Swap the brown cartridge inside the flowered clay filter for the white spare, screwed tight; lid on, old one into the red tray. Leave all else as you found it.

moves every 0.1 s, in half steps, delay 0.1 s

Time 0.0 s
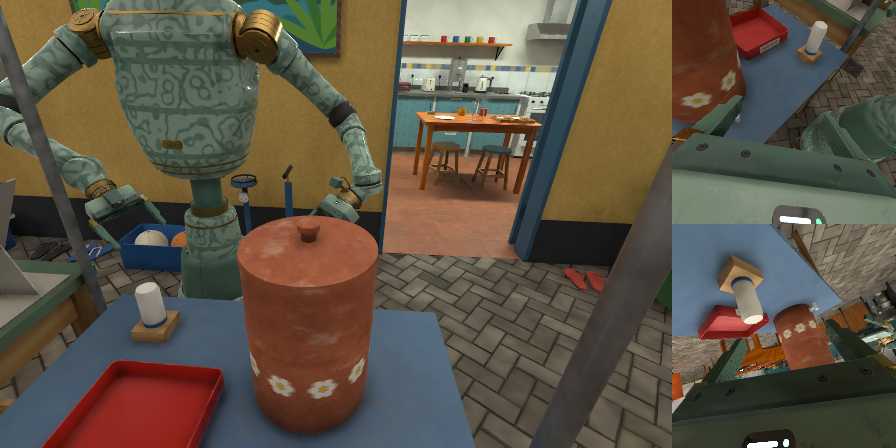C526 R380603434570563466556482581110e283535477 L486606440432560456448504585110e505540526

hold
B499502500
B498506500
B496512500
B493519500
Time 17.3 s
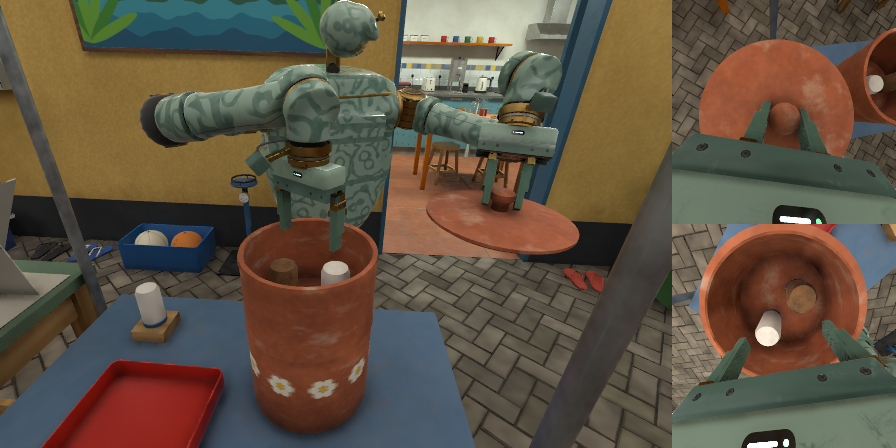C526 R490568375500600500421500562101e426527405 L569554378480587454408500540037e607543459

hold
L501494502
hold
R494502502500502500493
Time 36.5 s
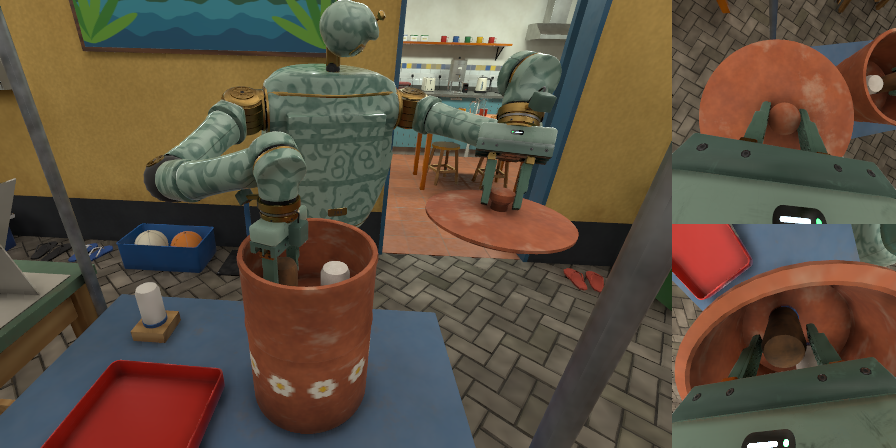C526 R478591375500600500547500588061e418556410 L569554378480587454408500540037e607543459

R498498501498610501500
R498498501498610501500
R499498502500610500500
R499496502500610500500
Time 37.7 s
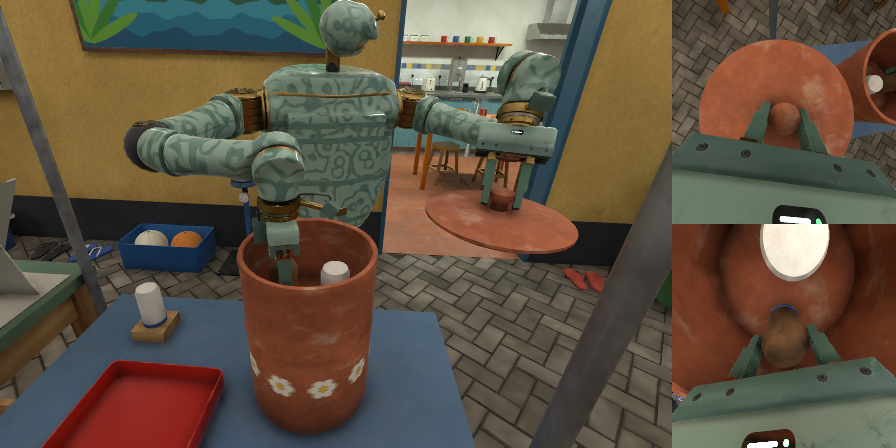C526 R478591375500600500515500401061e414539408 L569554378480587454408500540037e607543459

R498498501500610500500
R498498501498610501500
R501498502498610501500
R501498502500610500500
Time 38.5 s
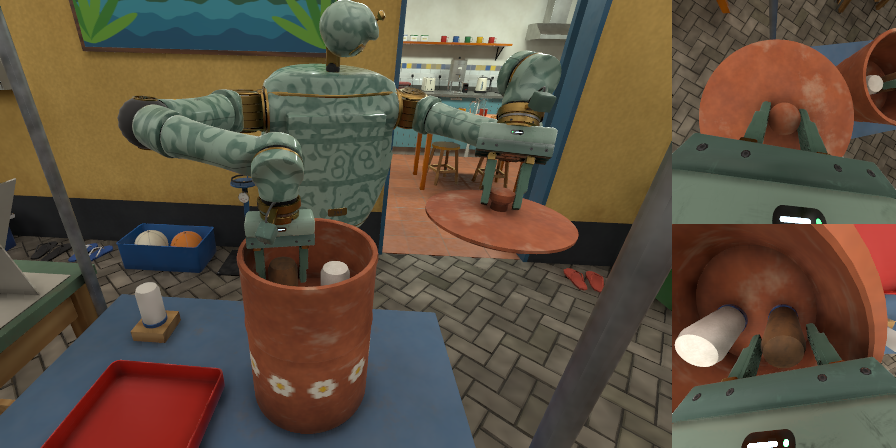C526 R478591375500600500400500493061e414528408 L569554378480587454408500540037e607543459

hold
hold
R499498502500500500460
R501498502500500500460
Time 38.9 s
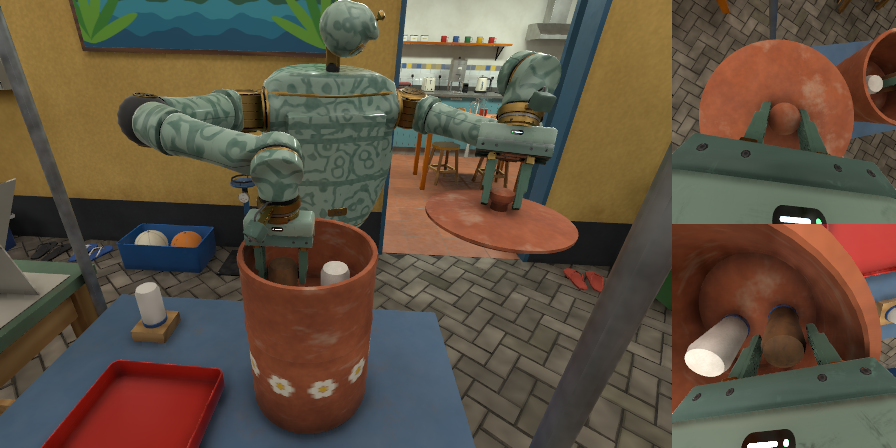C526 R478591375500600501400500503061e414528408 L569554378480587454408500540037e607543459

R498498501498500501460
R498498501498500501490
R498498501500492500490
R498498501500452500490
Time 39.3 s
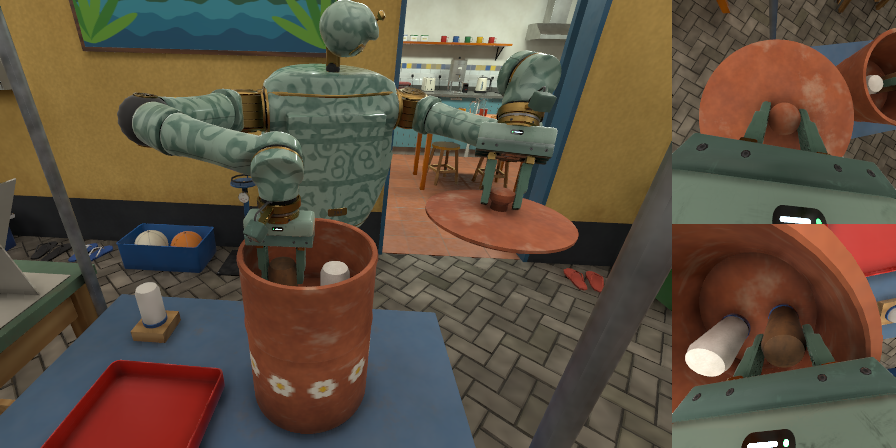C526 R478591375500600500400500502051e414528408 L569554378480587454408500540037e607543459

R498498501500412500500
R499498502499394498500
R499498502499390498500
R501498502501390498500
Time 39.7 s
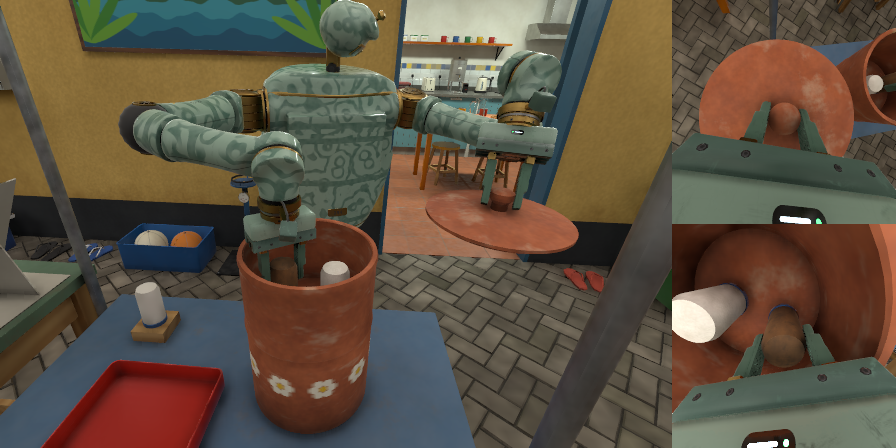C526 R478591375500600500419500441051e414531408 L569554378480587454408500540037e607543459

R501498502501390498500
R501498502502390499500
R501498502502390499500
R499498502502390499500
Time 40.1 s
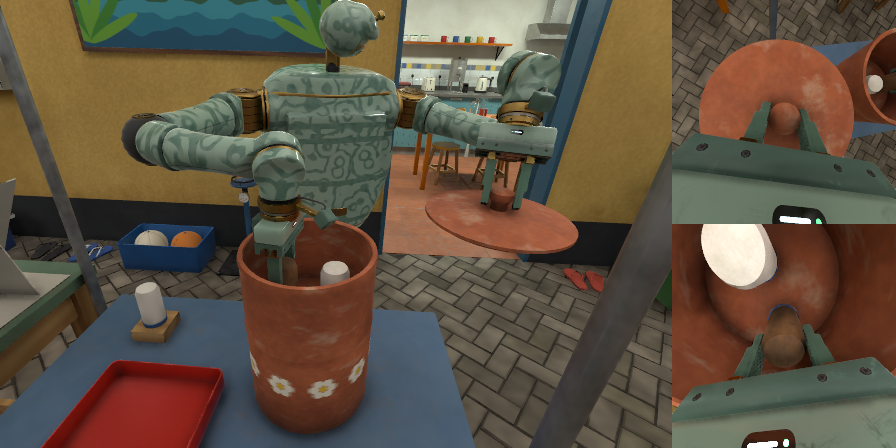C526 R478591375499600499489499401051e414536408 L569554378480587454408500540037e607543459

R499498502502390499500
R499498502502390499500
R501498502502390499500
R501498502502388499500
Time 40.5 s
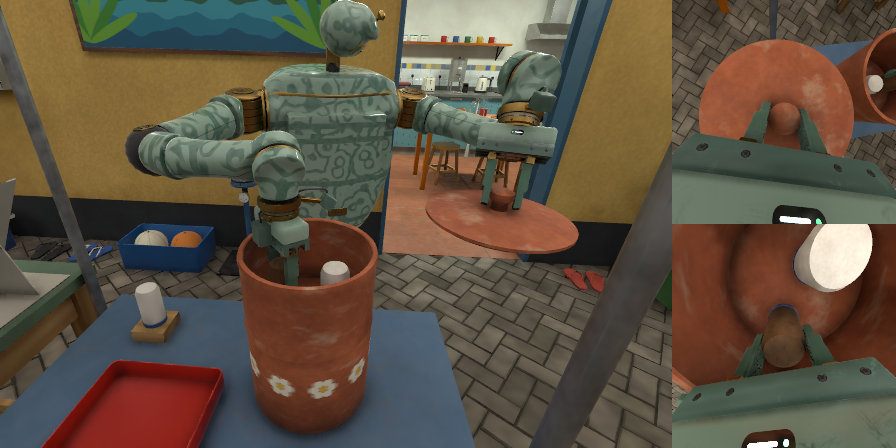C526 R478591375500600499566499425051e414542408 L569554378480587454408500540037e607543459

R501498502502388501500
R499498504502390501500
R499498502502390501500
R499498502502390501500e511532503
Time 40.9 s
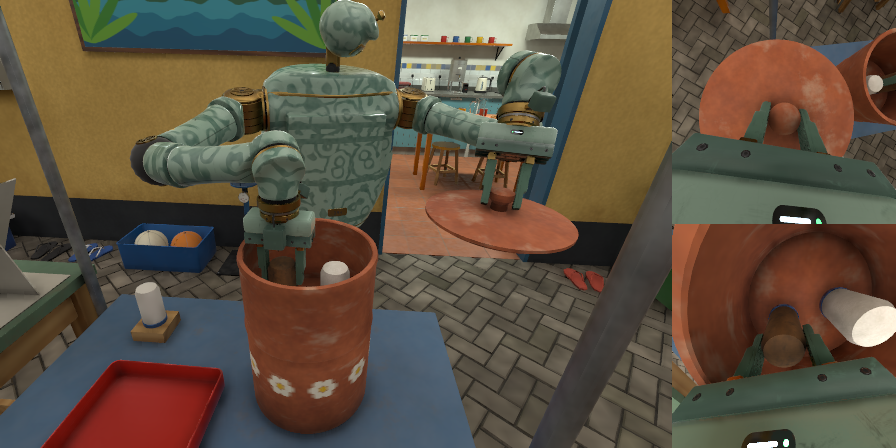C526 R478591375500600499600500499051e414547409 L569554378480587454408500540037e607543459

R499498502500390500500
R501498502500390500500
R501498502500390500500
R501498502500390500500
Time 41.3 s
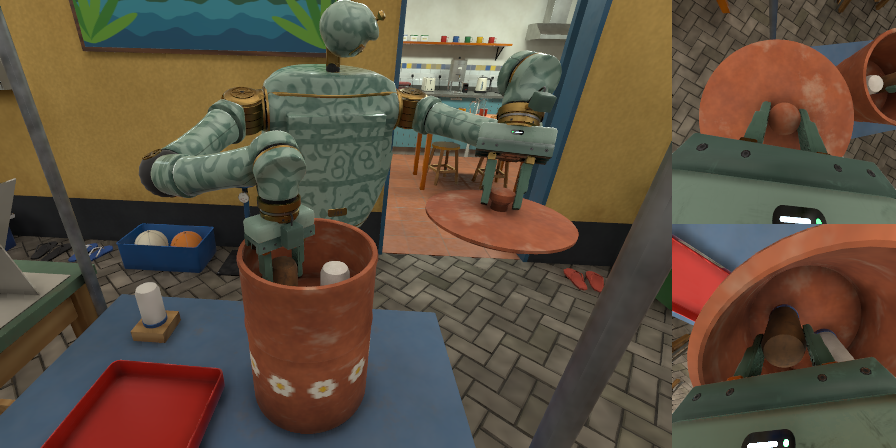C526 R478591375500600500568500574051e417553409 L569554378480587454408500540037e607543459

R501498502500398500500
R499492504502436499500
R499486502
hold
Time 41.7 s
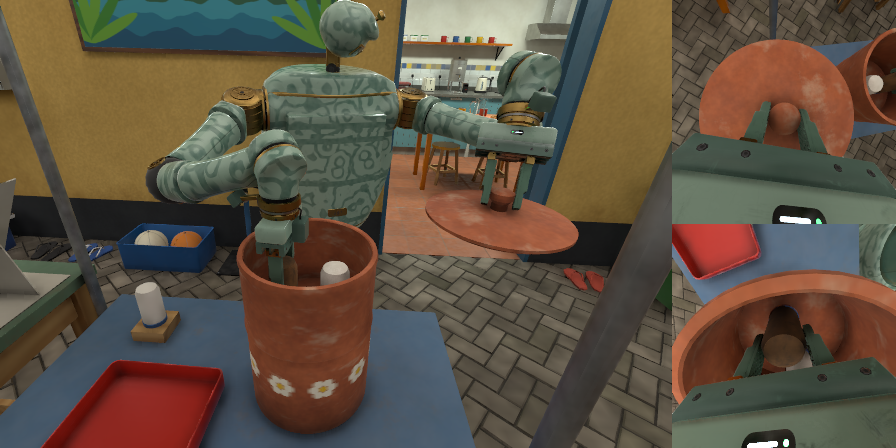C526 R478590375500600500515500599051e419557410 L569554378480587454408500540037e607543459

R499496502500500500500
hold
hold
R499492502
R501486502
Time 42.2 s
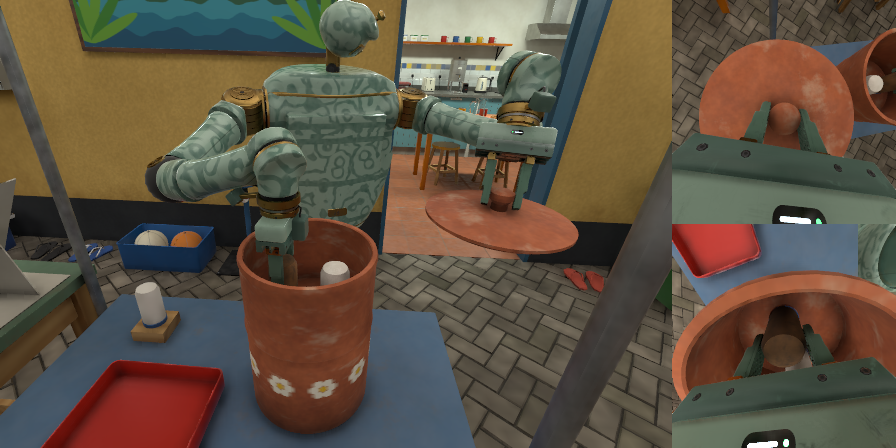C526 R478589375500600500514500599051e419557410 L569554378480587454408500540037e607543459

R501472502
R499456502
R499432502
R501412502e496422487
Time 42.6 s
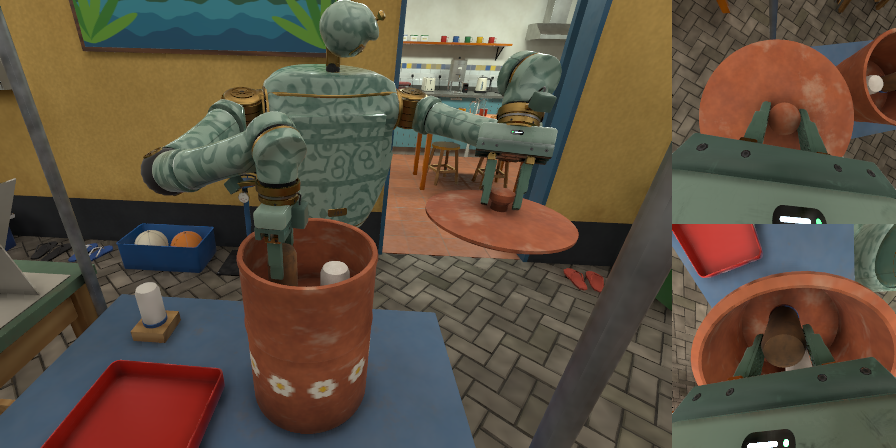C526 R478582375500600500514500599051e418552409 L569554378480587454408500540037e607543459

R501396502e495400489
R498390501e498392494
R494388500e501398502
R487396498498502501500e495406512
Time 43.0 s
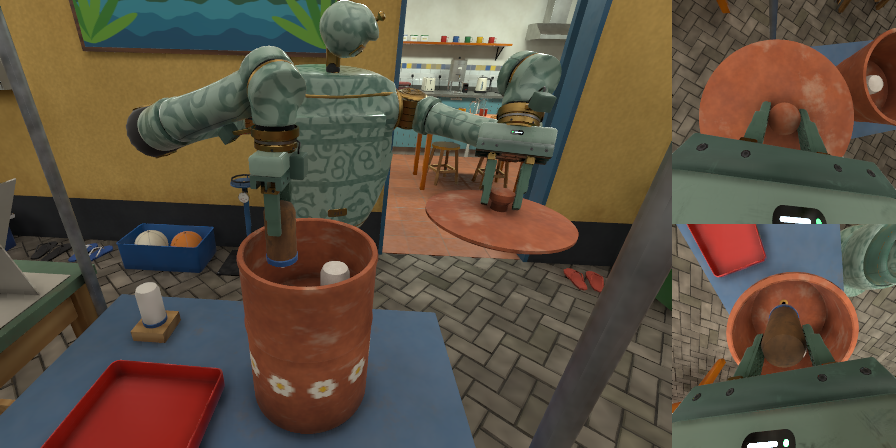C526 R478560375500600501515499599051e418532406 L569554378480587454408500540037e607543459

R465420487496506501500e484426515 Le498504501
R441446475496512499500e470458517
R414476462494518500500
R397498454492522500500
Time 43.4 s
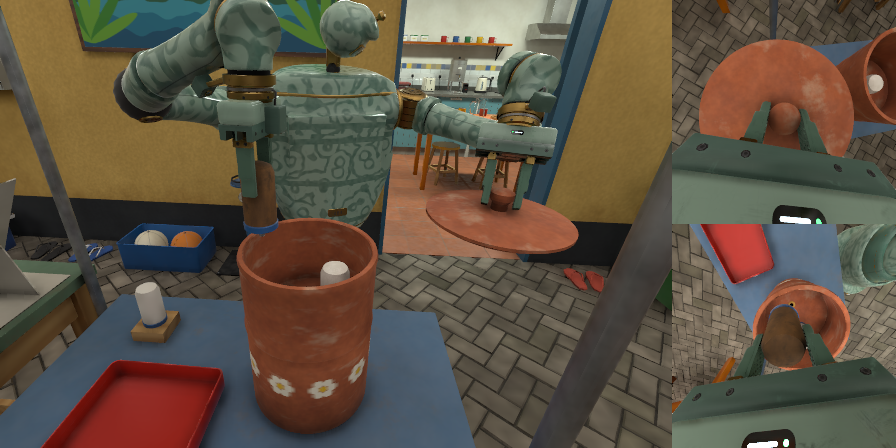C526 R468545371500600498521502598051e414517409 L569554378480587454408500540037e606544459

R394520456489530499500
R401536458485542498500
R409558459480556495500
R416576460475566493500
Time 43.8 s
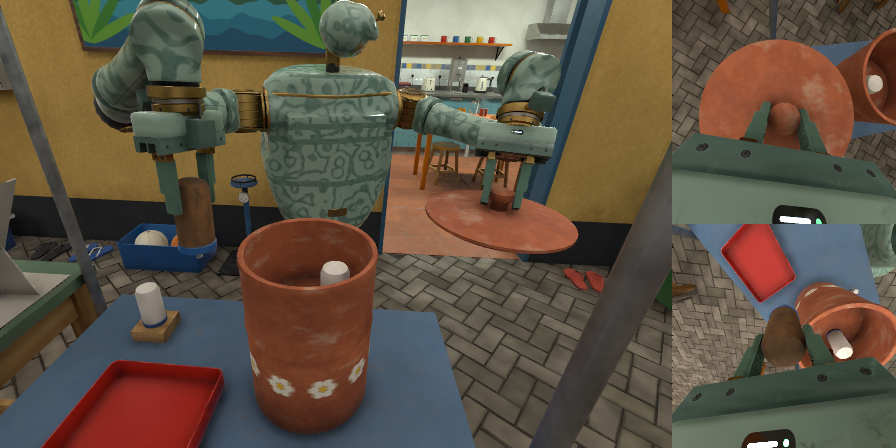C526 R446551360500599489547510588051e401522414 L569554378480587454408500540037e606544459

R419586463473572491500
R424590466472572489500
R435596471473566487500
R447604476475558486500
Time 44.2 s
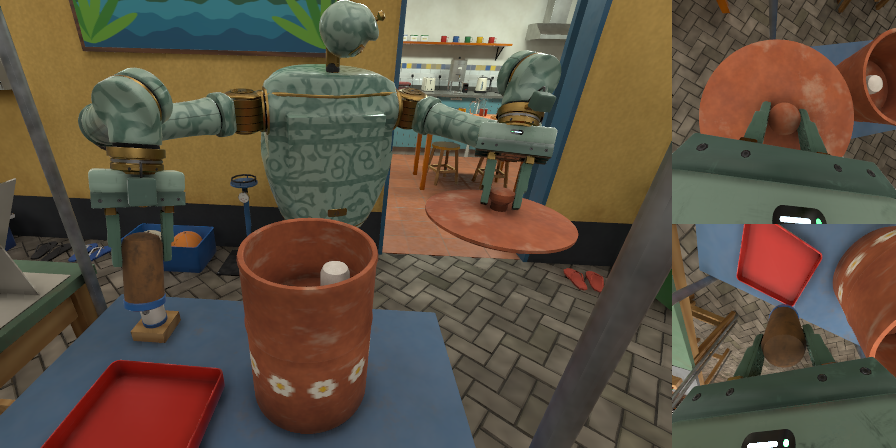C526 R429570352496596471585518549051e389535422 L569554378480587454408500540037e606544459

R457608481477550486500
R464612483479542485500
R469614486480540483500
R469612488480540483500
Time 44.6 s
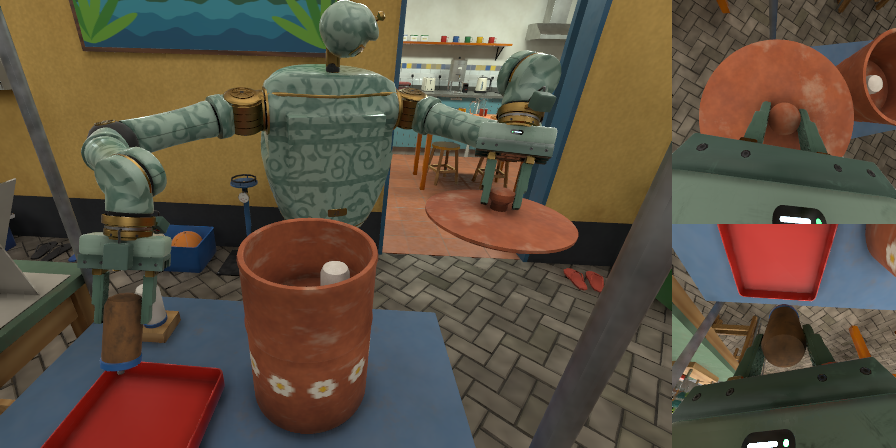C526 R420595347493591458598513513051e382544428 L569554378480587454408500540037e606544459

R469604488481538485500
R474594491484532488500
R482570495487524491500
R489542497492514494500
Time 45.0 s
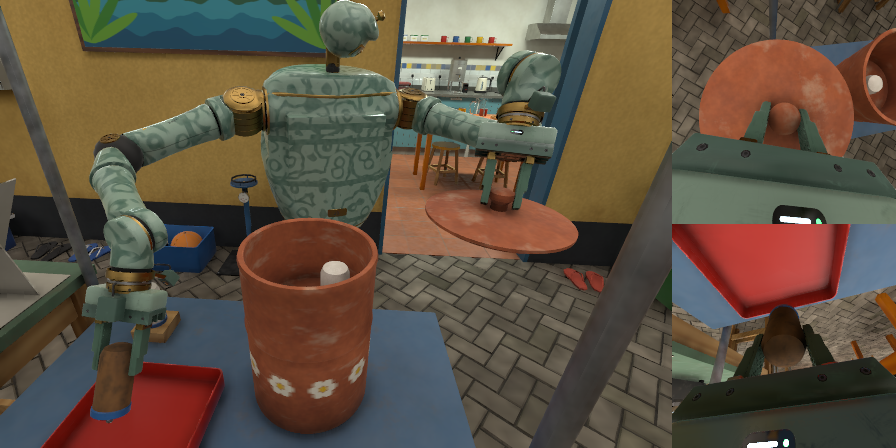C526 R413616344490586450599503486051e382551431 L569554378480587454408500540037e606544459

R498518501496506495500
hold
hold
R501498502498500501500
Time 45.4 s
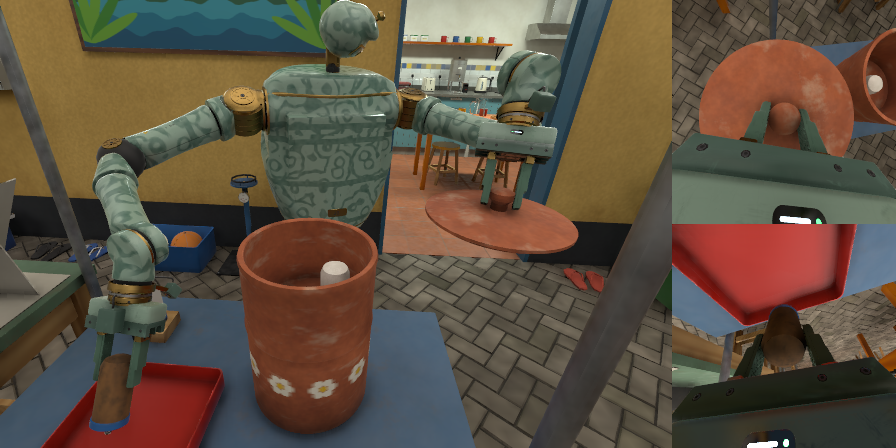C526 R412620343490585448598500481051e382554432 L569554378480587454408500540037e606544459

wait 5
R501496502
hold
hold
hold
R500512500500500500505
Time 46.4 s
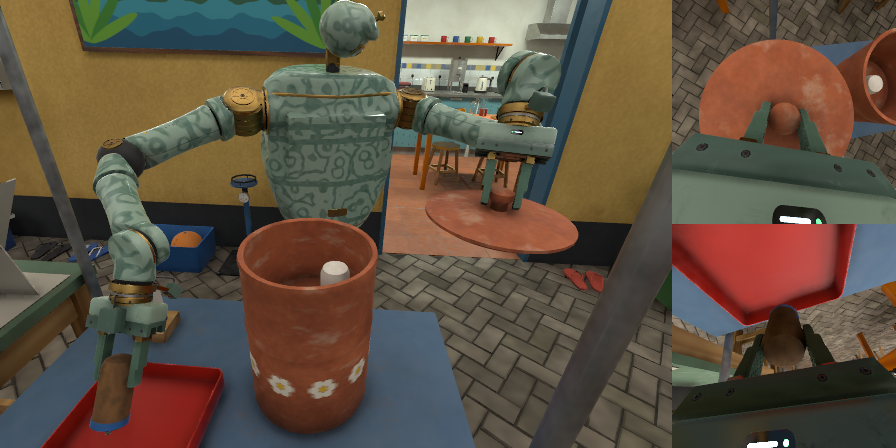C526 R413620343490585448598500481051e382554432 L569554378480587454408500540037e606544459

R499528498
R499548498
R499560498
R500556500
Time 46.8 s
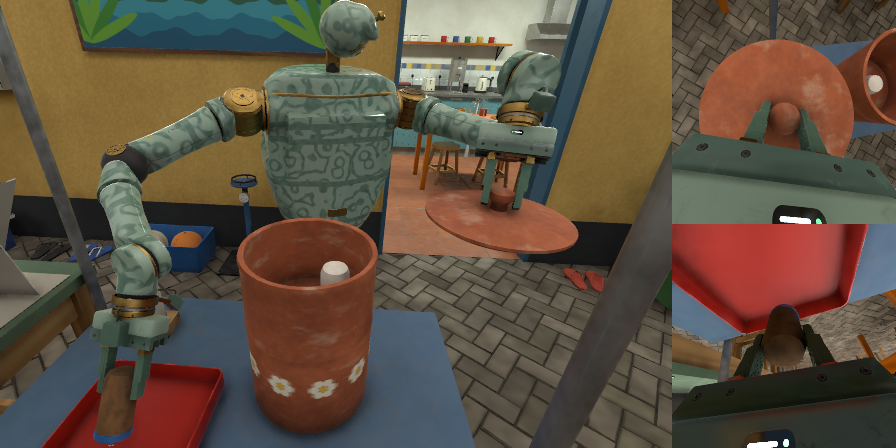C526 R413629342490585448598500481051e384557431 L569554378480587454408500540037e606544459

R500546506
R501532518
R504524530
R506522536
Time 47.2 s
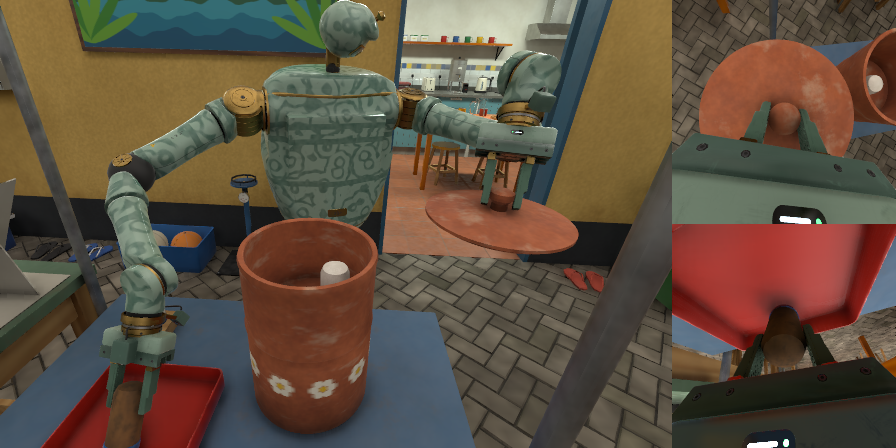C526 R413638344490584447598500481052e387561430 L569554378480587454408500540037e606544459

R505528540
R505534538
R504534534
R505538532
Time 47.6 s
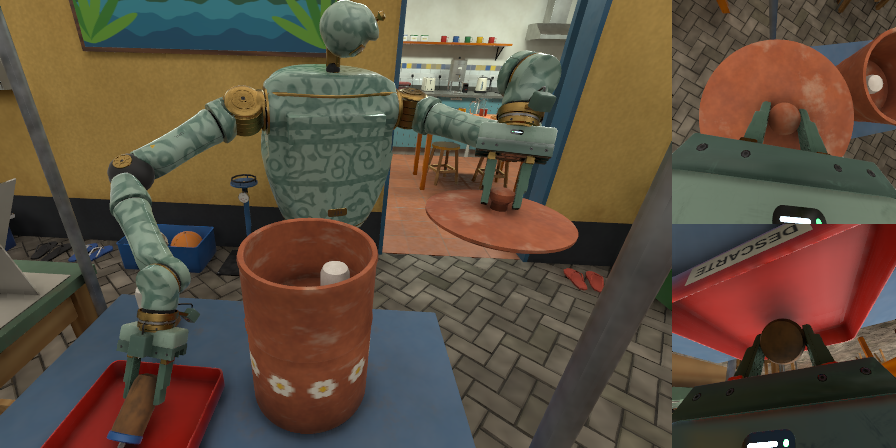C526 R415643352490584447598500481051e384562434 L569554378480587454408500540037e606544459

R503536526
R504528520
R502520514
hold
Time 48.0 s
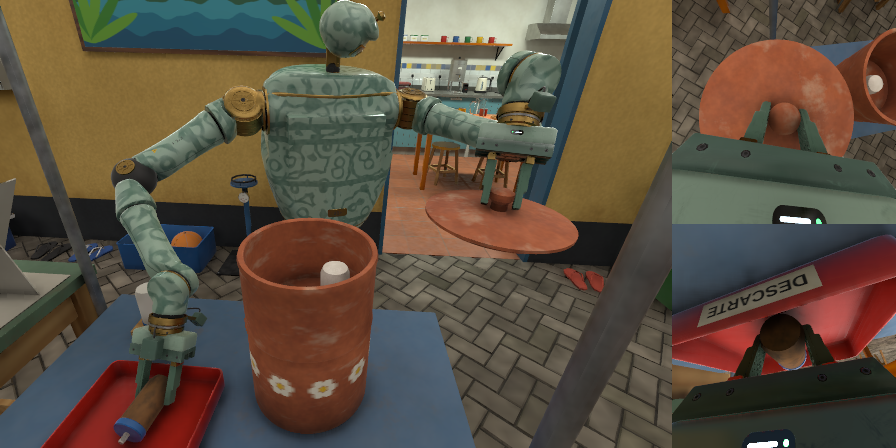C526 R415650357490584447598500481051e385565435 L569554378480587454408500540037e606544459

R499502504
hold
hold
R499500502502500499527
hold
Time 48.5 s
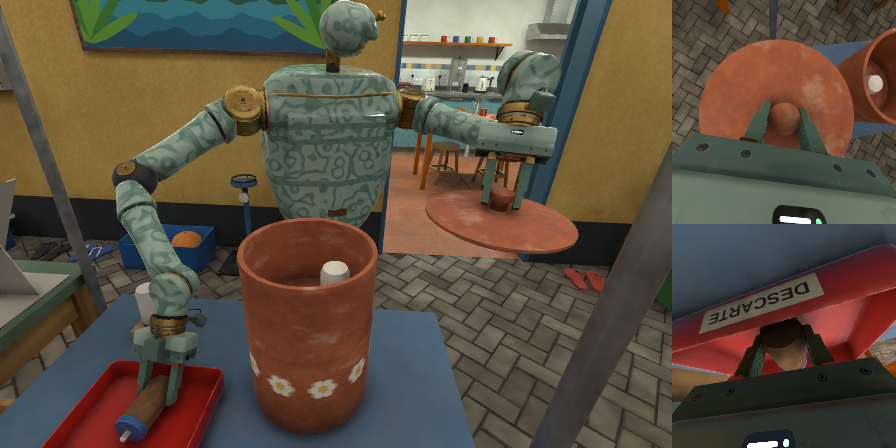C526 R415651357490584447598500481051e385566435 L569554378480587454408500540037e606544459

hold
hold
R501492502
R501482502
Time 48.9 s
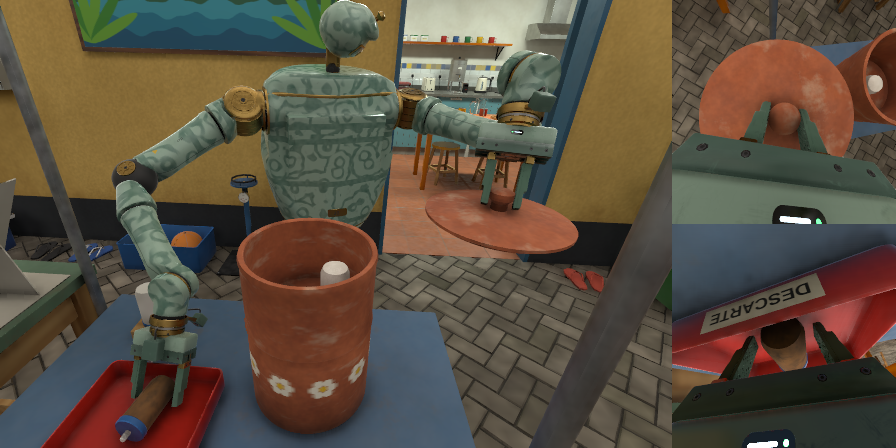C526 R415651357490585448598500481078e385566435 L569554378480587454408500540037e606544459

R500464506
R497444511502500501500
R492430523506498500500
R482424538513492501500
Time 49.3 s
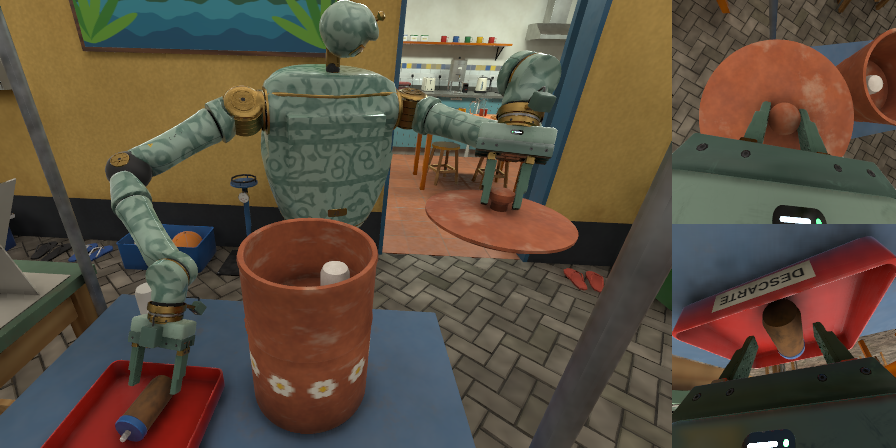C526 R415642359490585449598500482078e382562436 L569554378480587454408500540037e606544459

R468422557519488501500
R459422576525486501500
R456428587530482502500
R454440592532480501500
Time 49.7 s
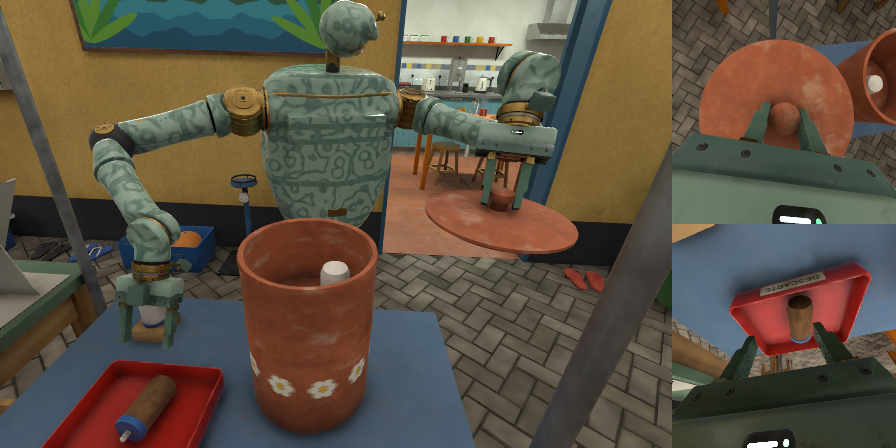C526 R408626373493592461600504491078e372548444 L569554378480587454408500540037e606544459

R451452597533480499505
R450462602535480498500
R450472602533480499506
R455478596530480498500
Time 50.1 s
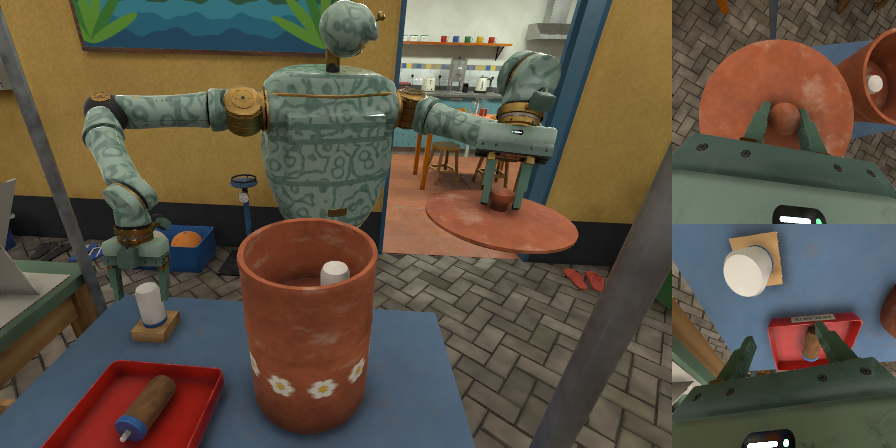C526 R398616394497599483600504507085e365533457 L569554378480587454408500540037e606544459

R462482579526484497500
R474488553518490497500e494482531
R485494529510494499500e498494513
R493496512e499498504
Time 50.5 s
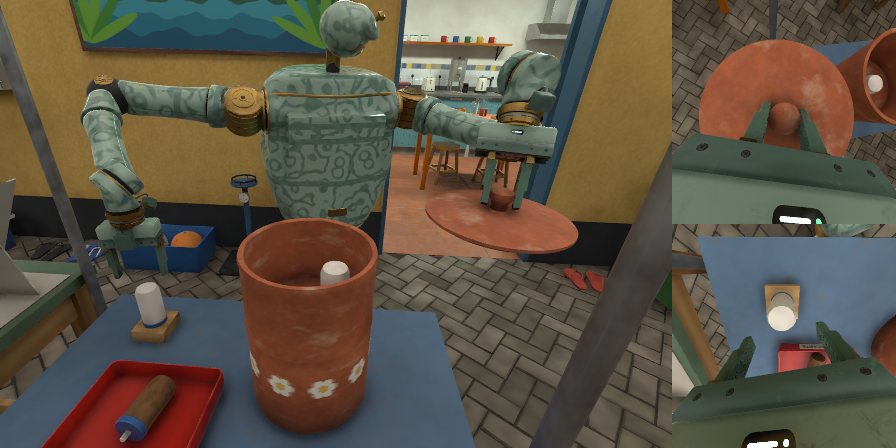C526 R391613408500600498598500518085e363525466 L569554378480587454408500540037e606544459

R497498505
hold
hold
R499506502
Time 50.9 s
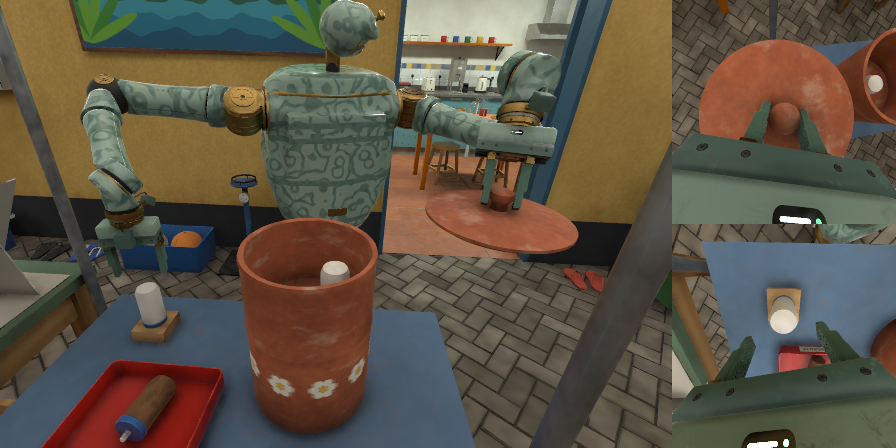C526 R391613409500600500598500518085e363524466 L569554378480587454408500540037e606544459

R499516502500500500495
R499530502
R499540502500500500495
R499548504
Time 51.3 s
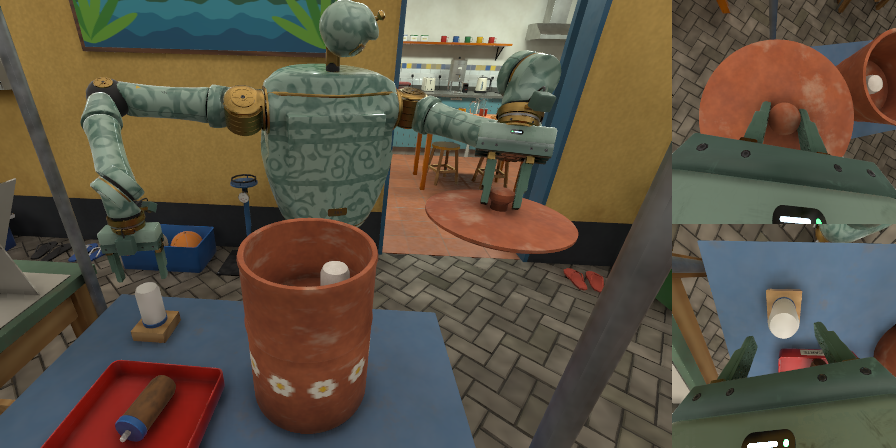C526 R391618409500600500598500518075e363526465 L569554378480587454408500540037e606544459

R499552504500500500496
R499550502
R499544504500500500500
R499532502500500500500
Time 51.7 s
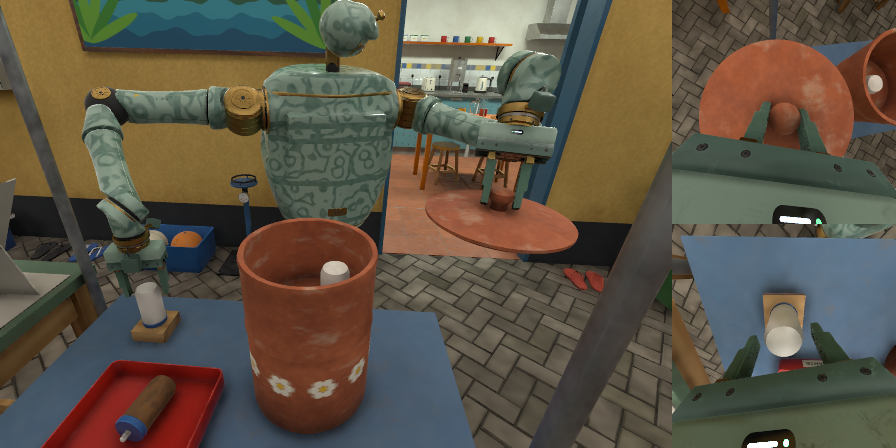C526 R391629409500600500598500518071e363530461 L569554378480587454408500540037e606544459

R501520502
hold
R501500502
hold
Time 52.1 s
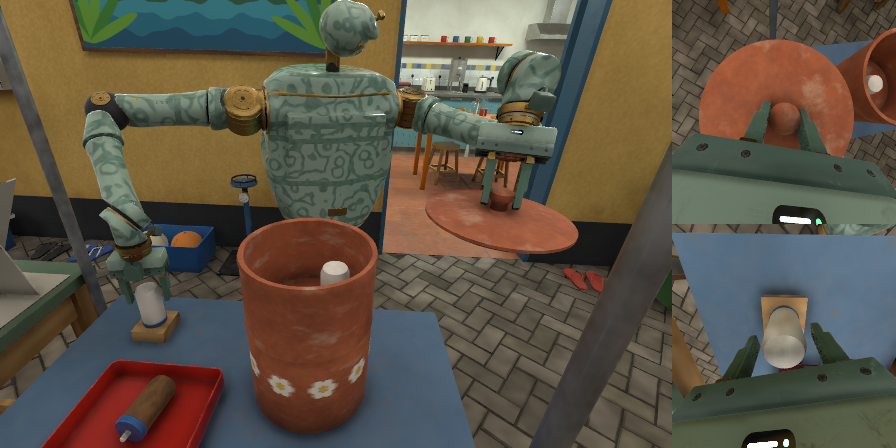C526 R391633409500600501598500518071e364533459 L569554378480587454408500540037e606544459

R501498502500500500460
R501500502500500500460
R500500500500500500460
R501500502500500500490
R501500502500500500490
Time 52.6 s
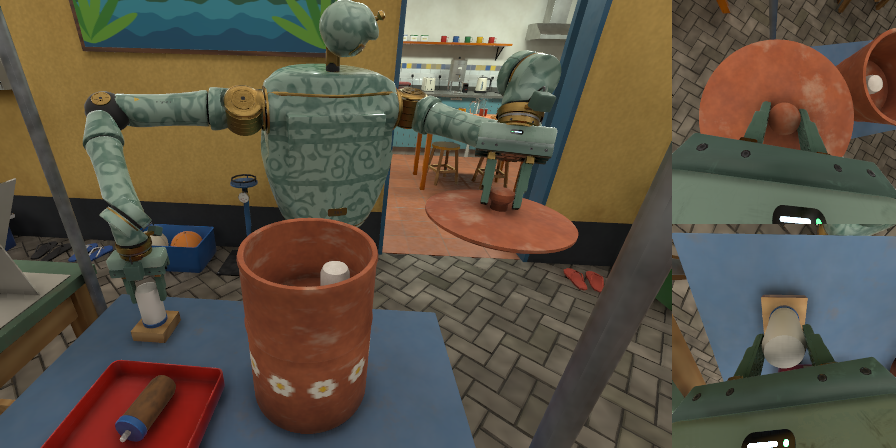C526 R391633409500600501598500518051e364533459 L569554378480587454408500540037e606544459

R501500502500500500490
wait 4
R501494502
R500486500
R500468500
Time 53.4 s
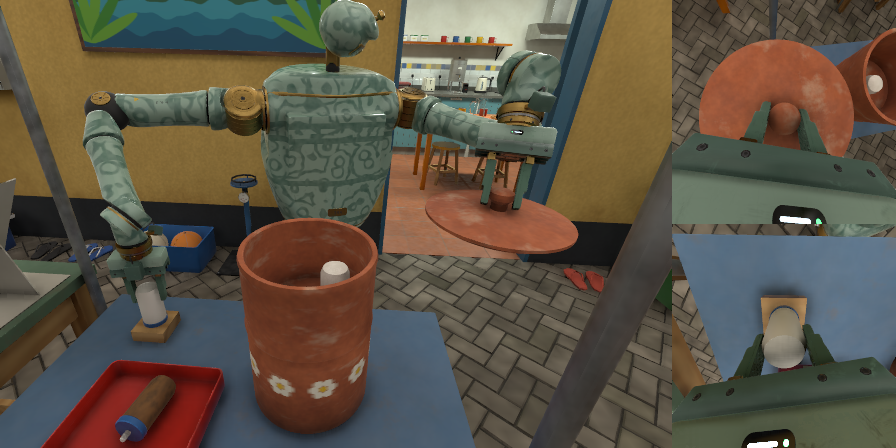C526 R391632409500600501598500518051e364532459 L569554378480587454408500540037e606544459

R502450499500498500500
R512428497499492498500
R524410491499486498500
R543398483500478500500
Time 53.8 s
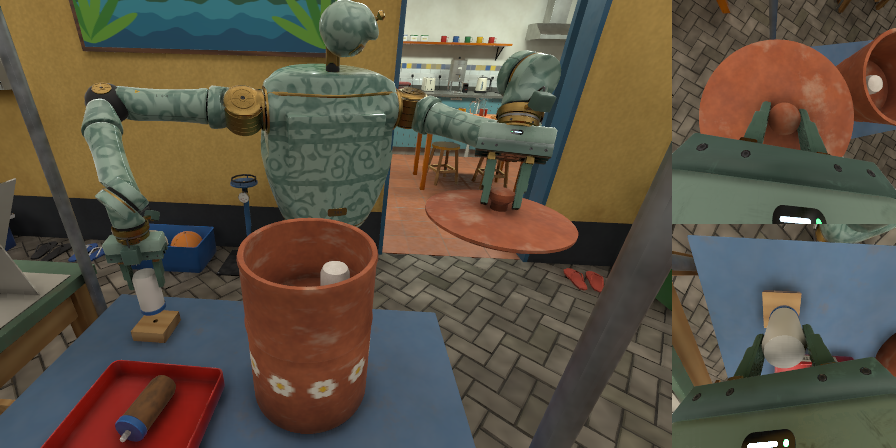C526 R393620409500600500597500522051e363528462 L569554378480587454408500540037e606544459

R556392478500472500500
R561388474500468500500
R563386474500466500500
R566392475502464499500
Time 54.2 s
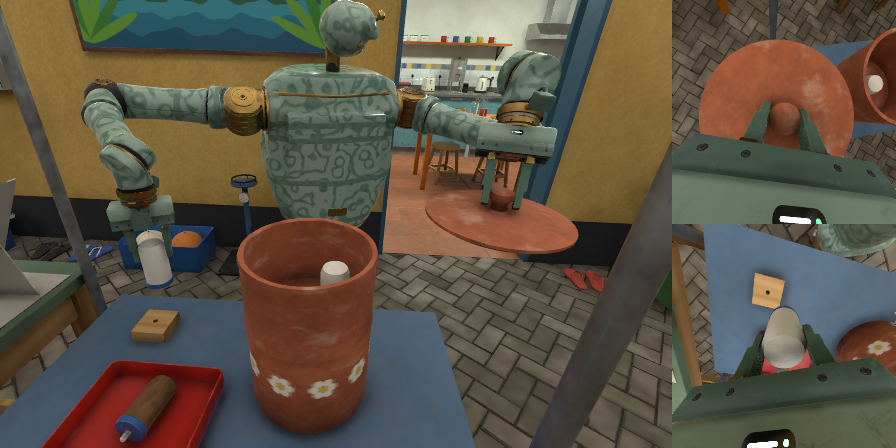C526 R405596404500600500590500543051e363526462 L569554378480587454408500540037e606544459

R568398474502464499500
R569408472500464500500
R571416471500462500500
R571424471500462500500e549524411
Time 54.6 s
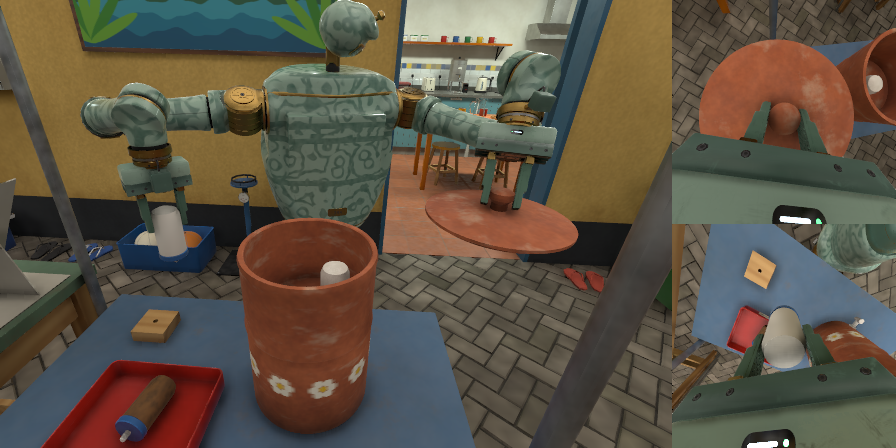C526 R419575398500600501576500565051e367534450 L569554378480587454408500540037e606544459

R573428471500462500500e553492416
R573428471500462500500e555468424
R571428473499462498500e553452437
R569428474498464499500e557442444
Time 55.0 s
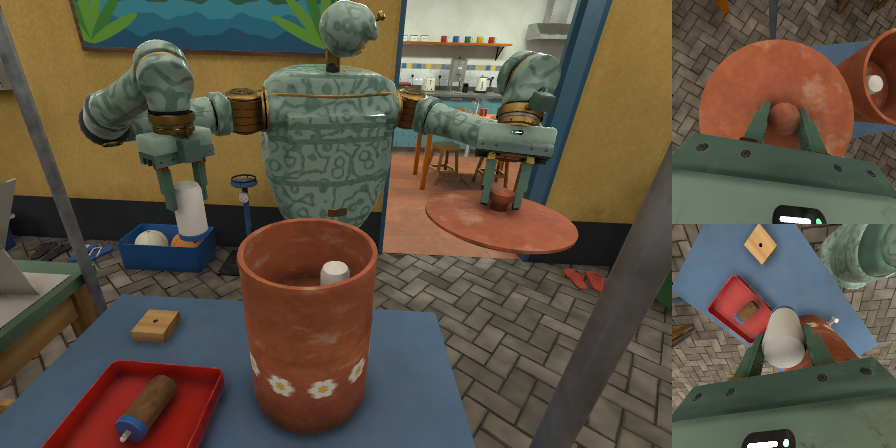C526 R435560392499600501554499584051e379534431 L569554378480587454408500540037e606544459

R571432473498464499500e557438452
R577444472500464500500e564442455
R581460471500462500500e569450457
R588478466498462499500e574462460 Le502496501
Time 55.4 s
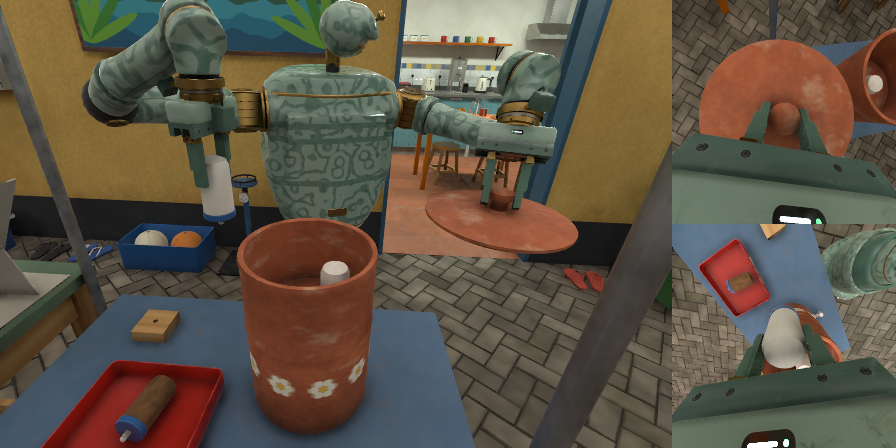C526 R451547385499600501529499596051e392521420 L569554378480587454408500540037e606544459

R594492465498464499500e582480458
R590502466498466499500
R583504470499470498500
R561504480499478498500
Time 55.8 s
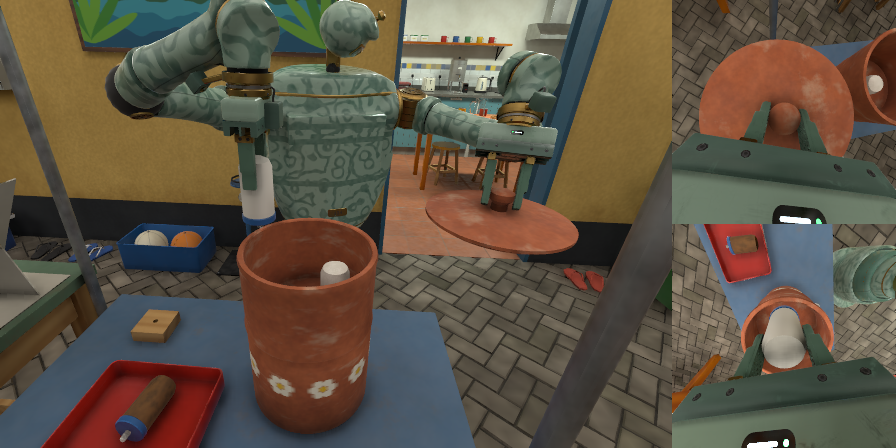C526 R470545377499600501502499600051e410516411 L569554378480587454408500540037e606543459

R538502487499486498500
R515502496499492498500
hold
R499498502
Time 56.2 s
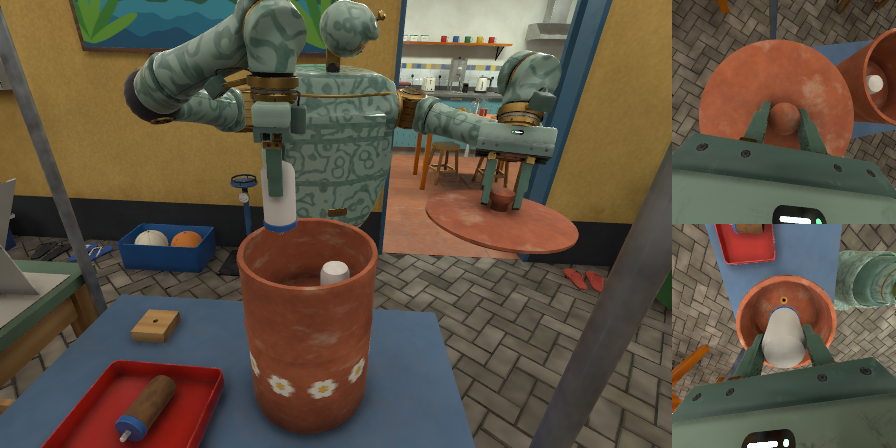C526 R478546375499600501493499600051e420517408 L569554378480587454408500540037e606543459

hold
R501500502
R499514502500504500500
R499534504499508498500
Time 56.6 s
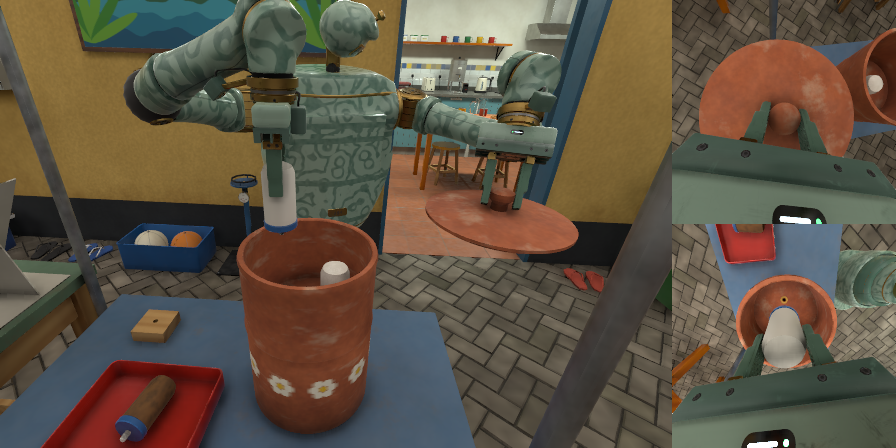C526 R478547374499600501493499600051e420517408 L569554378480587454408500540037e606543459

R497564505499514498500
R497588503500520500500
R497600503500520500500
R497600505498520499500
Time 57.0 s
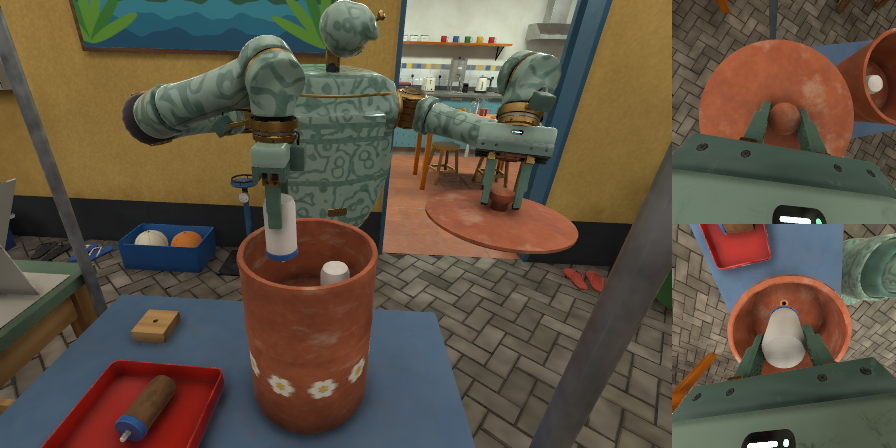C526 R477563375500600501505499600051e417527407 L569554378480587454408500540037e606544459

R497590505498514499500
R499578504500508500500
R499554502
R499532502
